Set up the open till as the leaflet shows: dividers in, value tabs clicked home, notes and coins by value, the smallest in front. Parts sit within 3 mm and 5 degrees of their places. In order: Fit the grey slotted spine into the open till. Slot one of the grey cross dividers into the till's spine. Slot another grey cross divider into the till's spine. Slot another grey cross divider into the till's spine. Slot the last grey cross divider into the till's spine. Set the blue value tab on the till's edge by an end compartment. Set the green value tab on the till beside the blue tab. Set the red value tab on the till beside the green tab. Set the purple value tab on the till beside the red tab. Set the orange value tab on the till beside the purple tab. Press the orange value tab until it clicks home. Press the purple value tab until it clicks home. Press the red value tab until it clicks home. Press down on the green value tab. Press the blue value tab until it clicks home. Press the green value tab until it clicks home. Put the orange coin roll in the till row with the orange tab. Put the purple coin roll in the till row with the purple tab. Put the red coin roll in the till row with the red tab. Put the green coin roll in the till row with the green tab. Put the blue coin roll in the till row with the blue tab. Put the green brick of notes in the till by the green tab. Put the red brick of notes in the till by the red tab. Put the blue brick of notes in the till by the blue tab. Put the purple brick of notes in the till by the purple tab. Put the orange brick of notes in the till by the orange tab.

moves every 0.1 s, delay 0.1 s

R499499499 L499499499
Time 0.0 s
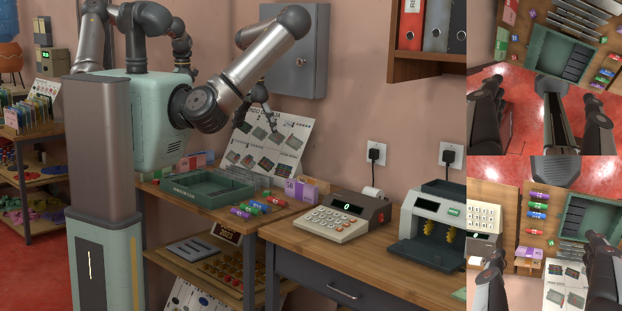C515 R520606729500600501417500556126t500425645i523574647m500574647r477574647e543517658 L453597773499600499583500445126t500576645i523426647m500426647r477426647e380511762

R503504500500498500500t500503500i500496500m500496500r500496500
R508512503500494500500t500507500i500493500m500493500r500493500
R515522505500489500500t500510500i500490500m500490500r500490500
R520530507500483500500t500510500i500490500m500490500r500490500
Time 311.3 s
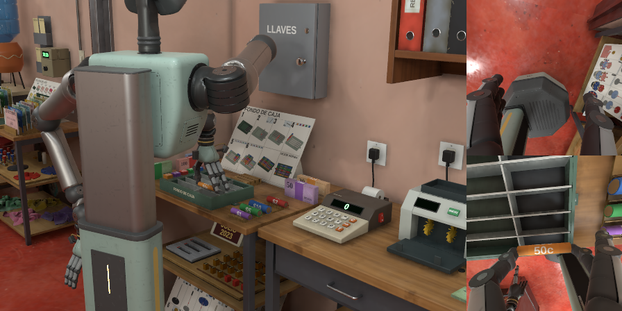C515 R476662738500600500565500424081t500449645i523587642m500548647r477587642e523540706 L371738710500600499568501573126t500576645i523426647m500426647r477426647e338600734

hold
hold
hold
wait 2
R501504499502500500500
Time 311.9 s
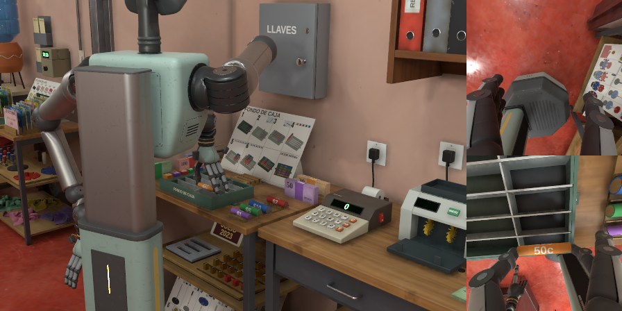C515 R476662738500600500565500424081t500449645i523587642m500548647r477587642e524541706 L371738710500600499568501573126t500576645i523426647m500426647r477426647e338600734

R500508499503500500500
R500509498
R500506498501500500500
R500503499
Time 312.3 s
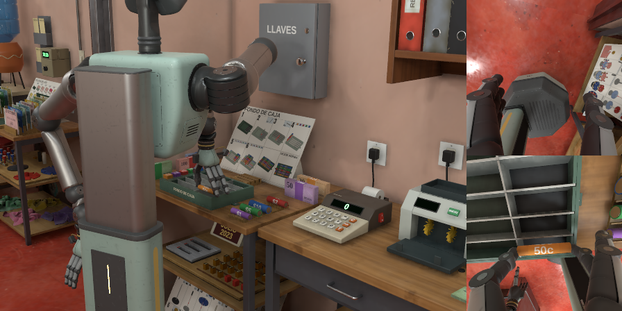C515 R476665738500600502565502424081t500449645i523587642m500548647r477587642e524543706 L371738710500600499568501573126t500576645i523426647m500426647r477426647e338600734

hold
hold
Rt500525498m500463494
Rt500509500m500487500
Rt500499500m500500501
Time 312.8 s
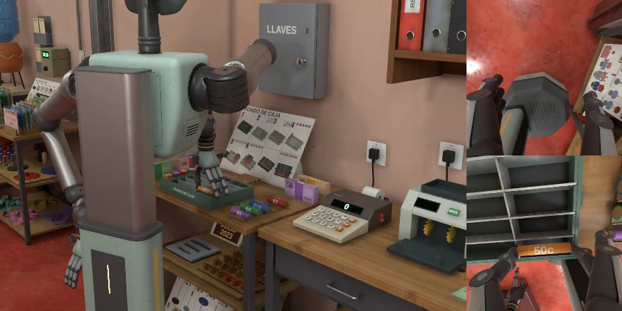C515 R476666738500600502565502424081t500449645i523587642m500548647r477587642e523543706 L371738710500600499568501573126t500576645i523426647m500426647r477426647e338600734

R501500498m500501500
hold
Rt500499500m500501500
Rt500498500m500503500
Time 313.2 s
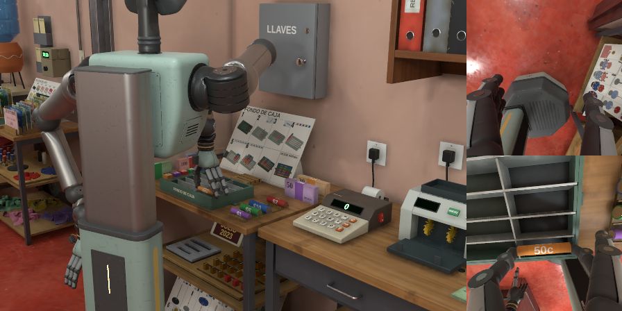C515 R476666738500600502565502424085t500447645i523587642m500550647r477587642e523543706 L370738710500600499568501573126t500576645i523426647m500426647r477426647e338600734

Rt500493500i500505496m500507500r500505496
Rt500494500i500508494m500509500r500508494
Rt500496500i500509493m500510500r500509493
Rt500499500i500511491m500511500r500511492
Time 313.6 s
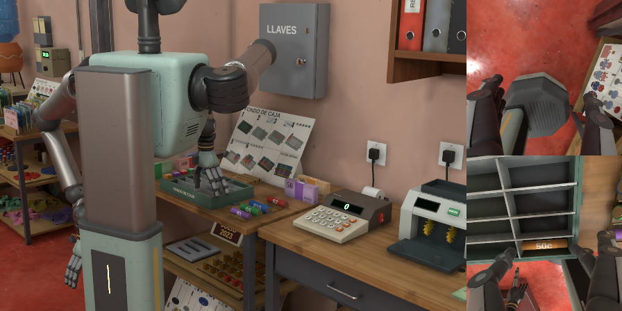C515 R476666738500600502565502424091t500443645i523590639m500551647r477590639e523543706 L371738710500600499568501573126t500576645i523426647m500426647r477426647e338600734

Ri500509493m500507499r500509493
Rm500499500
R500496499m500496500r500502498
R500493499i500501499m500495500r500502498
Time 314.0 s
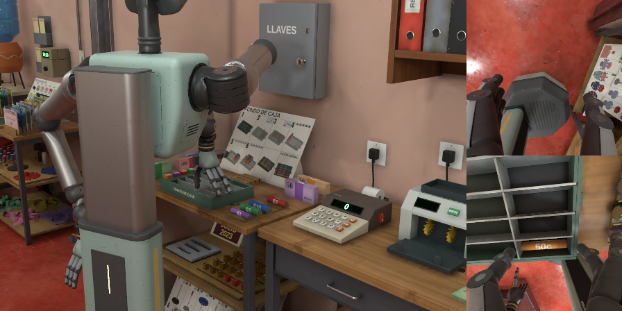C515 R476666738500600502565502424101t500442645i523601630m500561646r477601631e524543706 L371738710500600499568501573126t500576645i523426647m500426647r477426647e338600734

R500492499
R500493499
Rr500503497
hold
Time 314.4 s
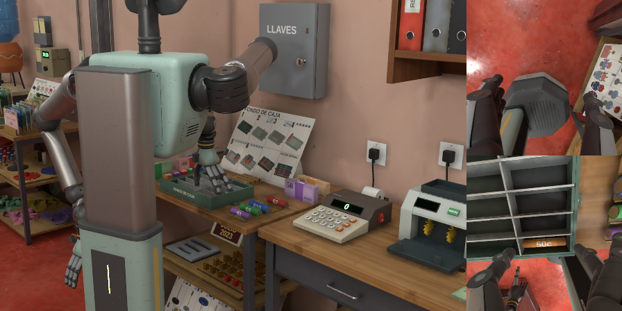C515 R476663738500600503565502424097t500442645i523602629m500557646r477600632e524542706 L371738710500600499568501573126t500576645i523426647m500426647r477426647e338600734

hold
Rr500504496
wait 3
R502490497
R504482494
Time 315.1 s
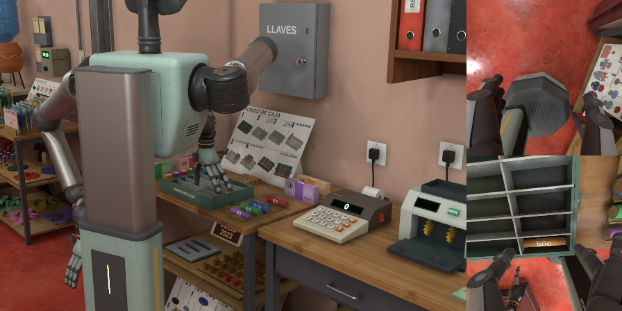C515 R476663738500600503565502424097t500442645i523602629m500557646r477600631e524541706 L371738710500600499568501573126t500576645i523426647m500426647r477426647e338600734

R510481485
R516486476499500500500
R518499474
R516513477499500500500
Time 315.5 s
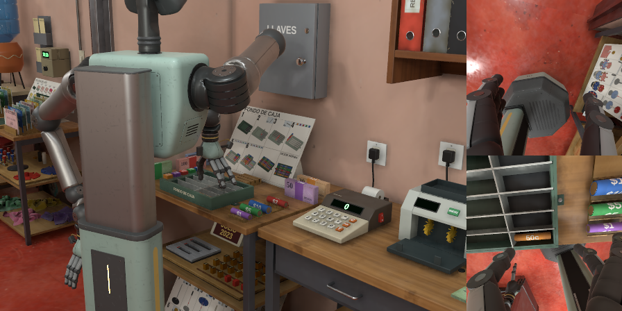C515 R481656731500600502565502424097t500442645i523602629m500557646r477600631e530535702 L371738710500600499568501573126t500576645i523426647m500426647r477426647e338600734

R510519486
R504519494e498512504
R501518497
R500516499
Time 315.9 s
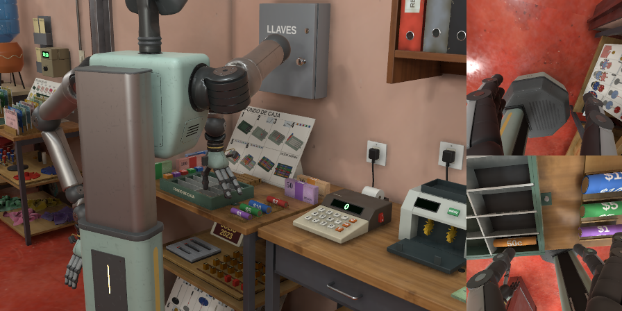C515 R485664726500600501565501424097t500442645i523602629m500557646r477600631e533539701 L371738710500600499568501573126t500576645i523426647m500426647r477426647e338600734

R501511499
R501505499
R500502499
R500501499
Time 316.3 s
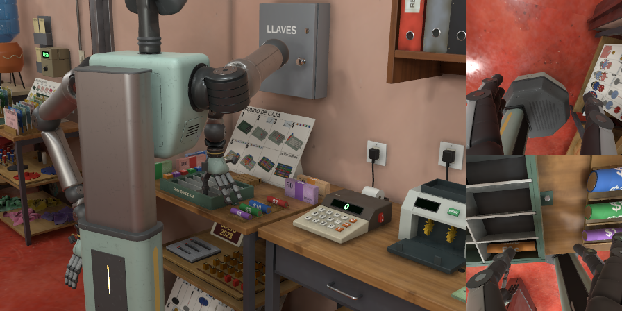C515 R485668726500600501565501424097t500442645i523602629m500557646r477600631e533543703 L371738710500600499568501573126t500576645i523426647m500426647r477426647e338600734

R501501499
R503501499
R503500500
R504500500t500501500
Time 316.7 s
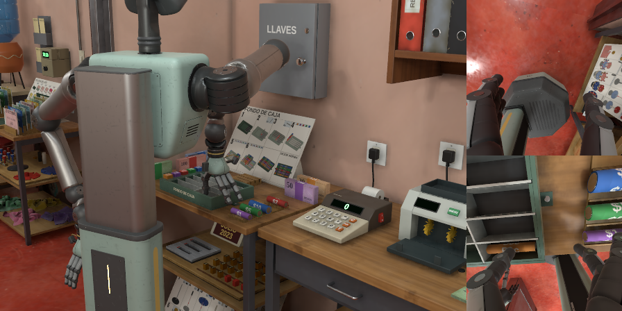C515 R485669726500600502565502424098t500441645i523602629m500557646r477600631e533543702 L371738710500600499568501573126t500576645i523426647m500426647r477426647e338600734

R504500500
R503500500
Rt500502500
hold
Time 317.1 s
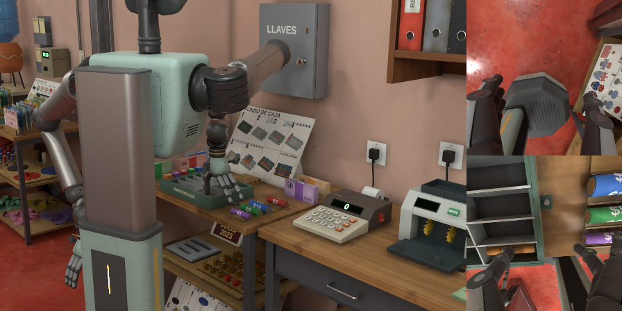C515 R486669727500600502565502424098t500441645i523602629m500557646r477600631e534543702 L371738710500600499568501573126t500576645i523426647m500426647r477426647e338600734

R501499498t500503500
R501498498
R501497499
R500494499t500500501
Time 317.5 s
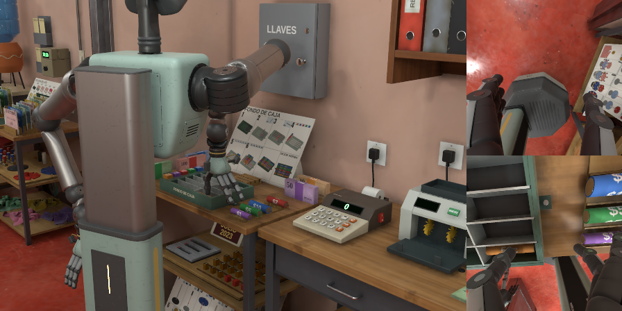C515 R486668727500600501565501424096t500443645i523602629m500557646r477600631e534543702 L371738710500600499568501573126t500576645i523426647m500426647r477426647e338600734

R500488499t500499500
R500483499
R500488498
hold
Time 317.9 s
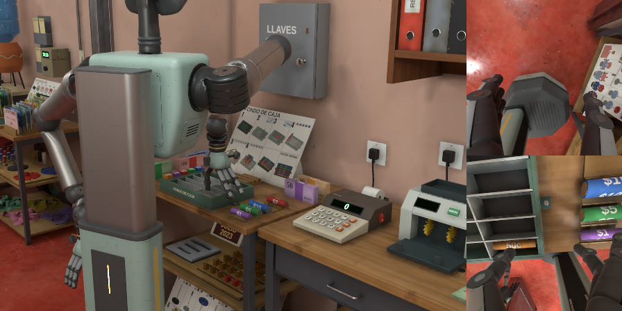C515 R486664727500600501565501424097t500442645i523602629m500557646r477600631e535540701 L371738710500600499568501573126t500576645i523426647m500426647r477426647e338600734

hold
hold
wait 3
R505493494t500499500
R511488487
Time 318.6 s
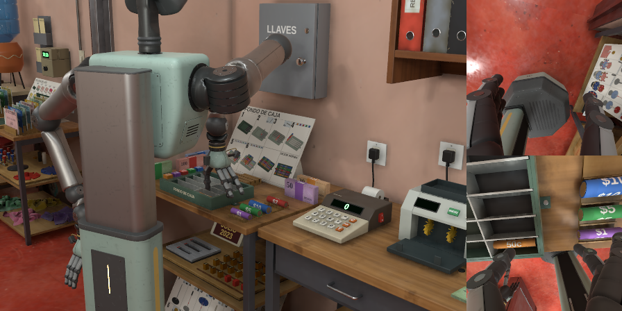C515 R486663727500600501565501424097t500442645i523602629m500557646r477600631e535539701 L371738710500600499568501573126t500576645i523426647m500426647r477426647e338600734

R521490477
R529494468499500500500e531496480
R533499463e544511473
R533505463e550526468
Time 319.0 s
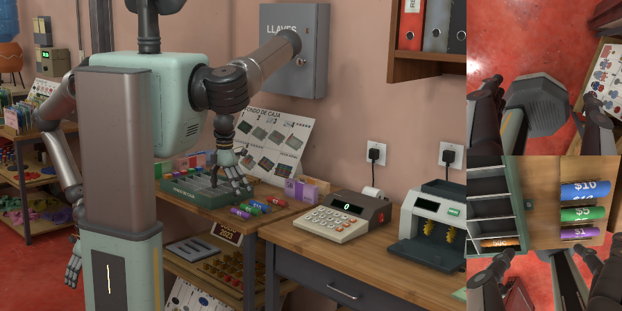C515 R493659720500600501565501424097t500441645i523602629m500557646r477600631e544536694 L370738710500600499568501573126t500576645i523426647m500426647r477426647e338600734

R527513470e540532473
R518518480e525530482
R509517489e514525490
R502512496e504517498
